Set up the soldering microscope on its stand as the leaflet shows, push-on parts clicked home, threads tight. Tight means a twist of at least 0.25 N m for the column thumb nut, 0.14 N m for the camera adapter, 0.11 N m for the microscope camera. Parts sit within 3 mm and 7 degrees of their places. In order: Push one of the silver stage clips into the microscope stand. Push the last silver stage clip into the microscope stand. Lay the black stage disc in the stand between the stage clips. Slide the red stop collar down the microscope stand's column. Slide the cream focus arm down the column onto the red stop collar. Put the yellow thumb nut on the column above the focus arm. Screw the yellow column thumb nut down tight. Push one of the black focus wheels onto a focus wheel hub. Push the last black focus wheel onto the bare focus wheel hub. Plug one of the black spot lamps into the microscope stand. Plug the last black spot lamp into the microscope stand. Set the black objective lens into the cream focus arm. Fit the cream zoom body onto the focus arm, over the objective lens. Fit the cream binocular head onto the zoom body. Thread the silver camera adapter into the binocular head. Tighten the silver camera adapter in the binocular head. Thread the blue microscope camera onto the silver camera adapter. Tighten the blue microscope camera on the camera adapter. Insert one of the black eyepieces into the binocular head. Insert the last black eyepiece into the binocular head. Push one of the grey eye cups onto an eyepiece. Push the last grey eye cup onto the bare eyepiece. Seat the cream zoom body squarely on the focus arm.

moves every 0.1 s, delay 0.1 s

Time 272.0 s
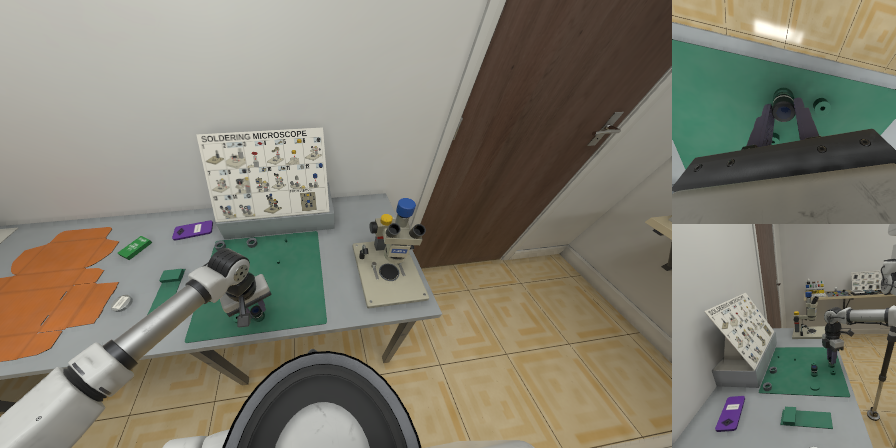C546 R442658319500600501416500446028e409584235

R501476501
R508465503501501500500
R518459507502503500500e498484508
R532460514503505500500
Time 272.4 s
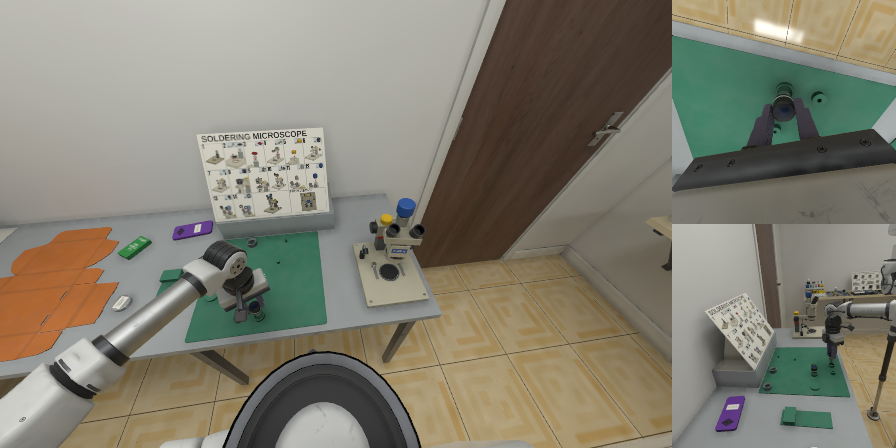C546 R444650319500600501416501446028e408579236

R544464519504507500500
R550466522505509500500
R551466523506509500500
R551466522506509500500
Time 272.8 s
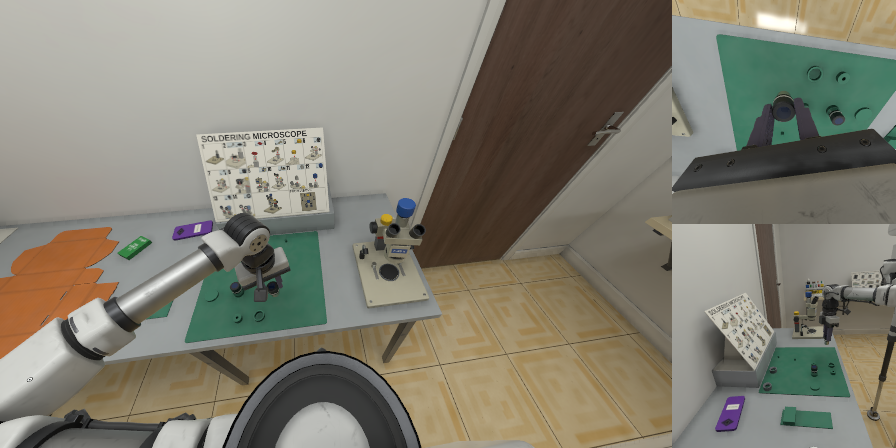C546 R460633327500600507411503455028e408573249

R552466521506509500500
R552466519506508500500
R552466516506508501500
R553466513506509501500
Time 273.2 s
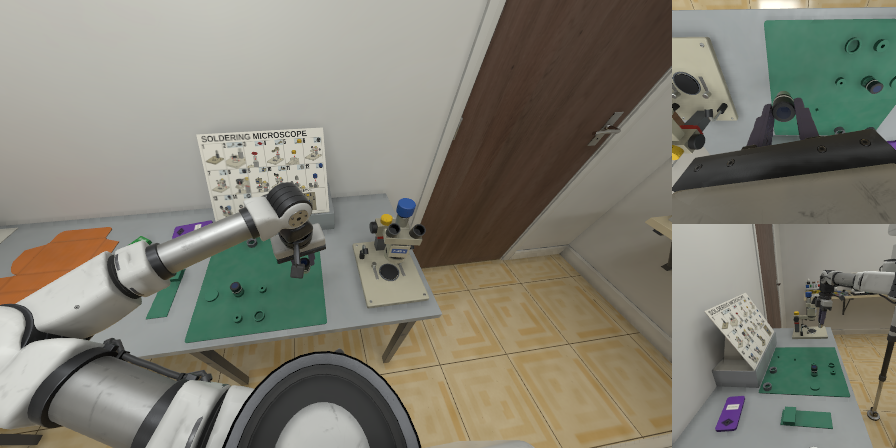C546 R483619335501599516406506467028e411565270

R554465510506509501500
R554465506506508501500e528477546
R554465503506508501500e531475542
R554465502507509501500
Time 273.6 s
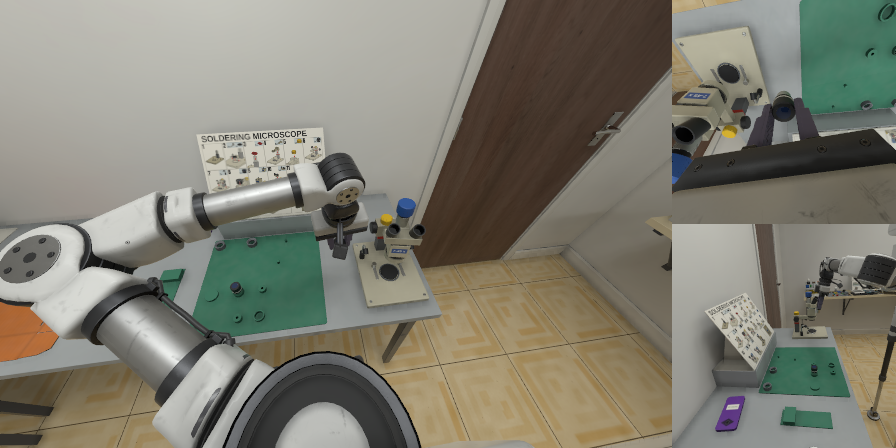C546 R506604340501597524402506479028e422555290

R555465501506509502500
R555465501506508502500
R555465501506508502500e548484538
R556468501507509502500e551489537
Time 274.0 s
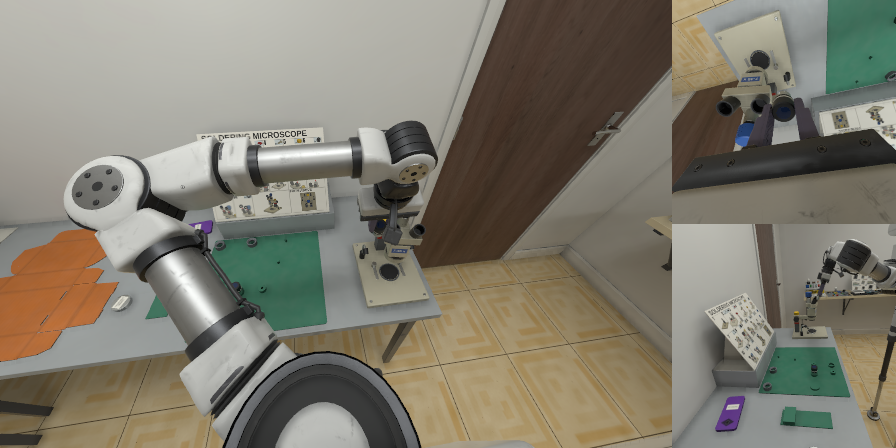C546 R529589340502595532400505492028e439541306

R555476501507508502500e551486529
R540499501506507502500e539502525
R523522502504505501500e522519521
R509530505e507520513
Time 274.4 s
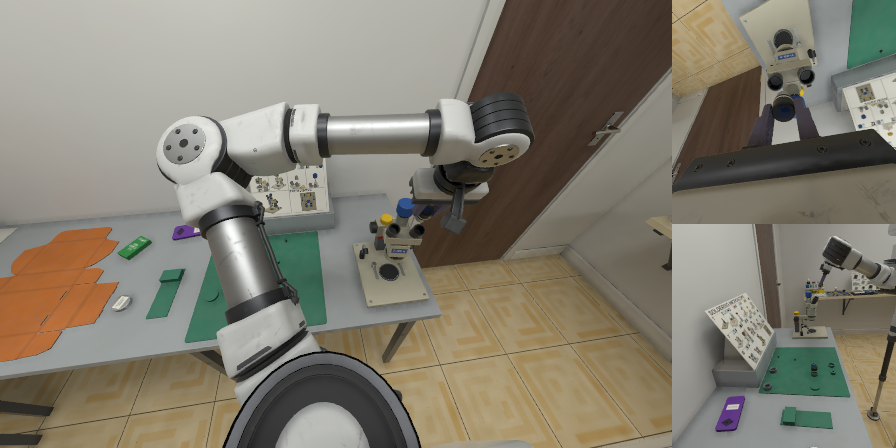C546 R550580340503591541400501504028e459538320

R503525507501501500500e501513506
R500514504
hold
hold
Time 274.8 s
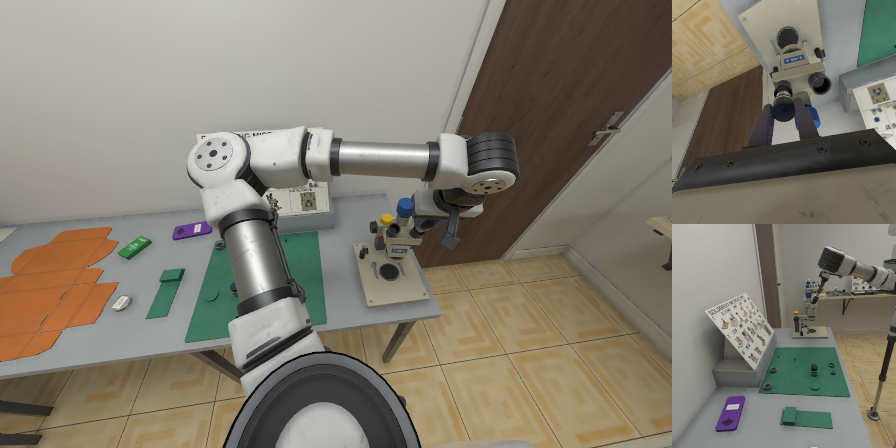C546 R553590342503591542400501506028e461544323

hold
R500501501
R500503502
R501505502
R501505502
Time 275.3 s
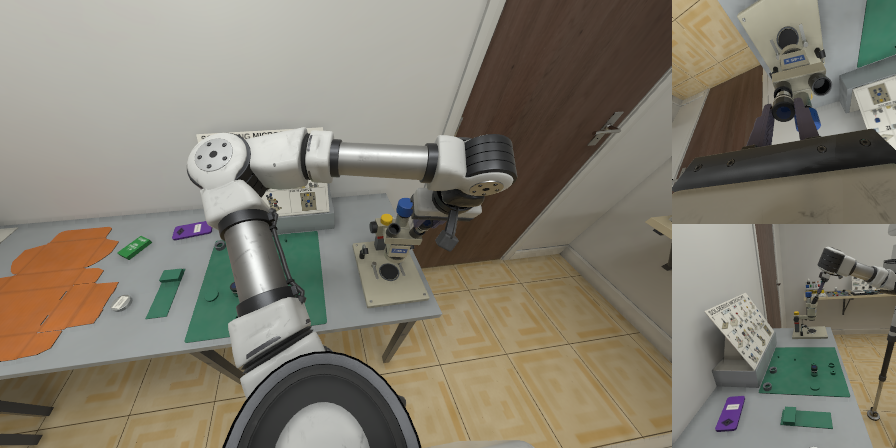C546 R553591342503591542400501506028e461545323

R500504502
R500503502
R500502501
hold
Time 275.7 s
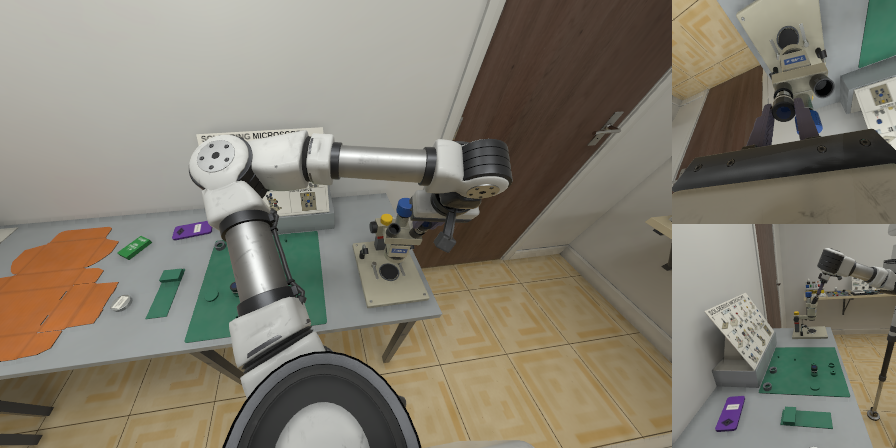C546 R553593343503591542400501506028e461545324

hold
hold
R500506503
R500511505
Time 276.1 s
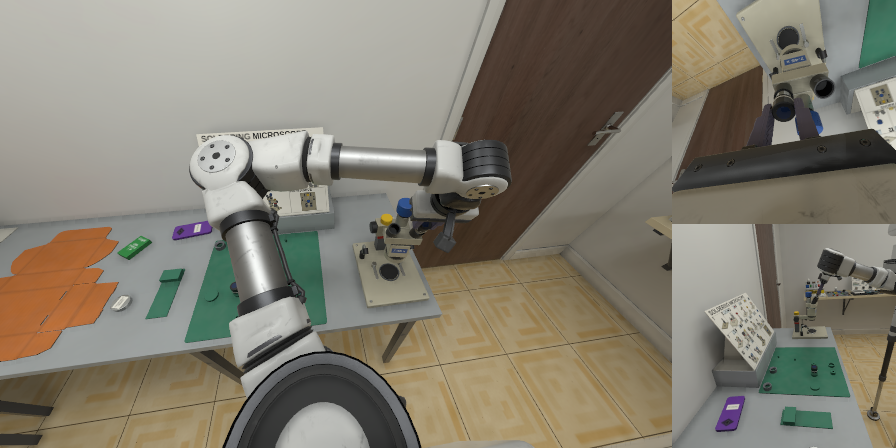C546 R553593343503591542400501506028e461545324

R500511505
R501507503
R500504502
hold
